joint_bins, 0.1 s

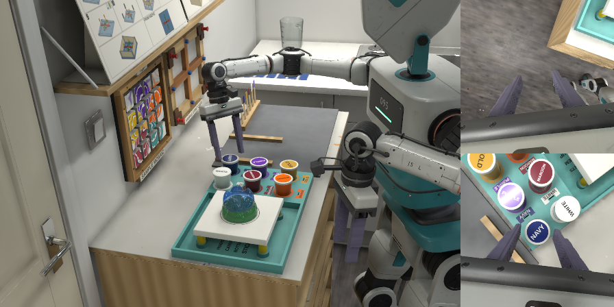R joints 86 47 -78 73 102 -95 -80, 529 -273 96, -9 28 -96, 95 30 0, 69. L joints 132 76 -114 118 103 -97 40, 383 359 176, 10 0 -100, 0 -100 0, 64. Torso joints 392. Base. Camera 758 1278 953, -13 -87 -48, -98 18 -6

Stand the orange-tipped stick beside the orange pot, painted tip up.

131 136 130 132 127 123 133 57 128 128 128 128 128 129 128 128 129 128 128 128
